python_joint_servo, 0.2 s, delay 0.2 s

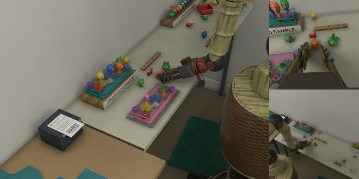R joints 21 -19 89 103 -1 -48 2, 478 -145 30, 76 -29 -58, -36 -93 0, 36. Torso joints 214. Base. Camera 247 1080 931, 23 -75 -62, -96 -28 -2
arm.servo_j([0.366, -0.340, 1.558, 1.805, -0.015, -0.835, 0.031])
arm.gripper.move(0.036)
torso.move(0.214)
base.move(0.000, 0.000, 0.000)

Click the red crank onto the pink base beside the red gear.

arm.servo_j([0.367, -0.339, 1.558, 1.805, -0.016, -0.833, 0.030])
arm.gripper.move(0.037)
